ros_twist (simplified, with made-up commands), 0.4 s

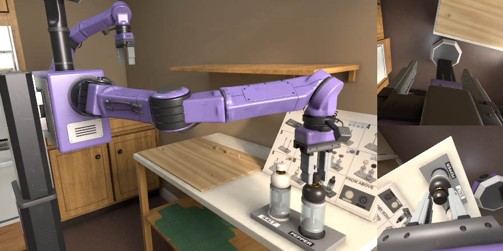R 414 -723 172, 0 0 -100, -95 33 0, 35. L 351 150 456, 0 0 -100, 0 -100 0, 94. Base. Camera -198 -1058 475, 57 79 -24, 80 -60 -5

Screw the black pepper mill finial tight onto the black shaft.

right_twist: {linear: {x: 0.001, y: 0.000, z: -0.001}, angular: {x: -0.01, y: 0.00, z: 2.09}}
right_gripper: {position: 0.035}
left_twist: {linear: {x: 0.000, y: 0.000, z: 0.000}, angular: {x: 0.00, y: 0.00, z: 0.00}}
left_gripper: {position: 0.094}
cmd_vel: {linear: {x: 0.000, y: 0.000}, angular: {z: 0.000}}
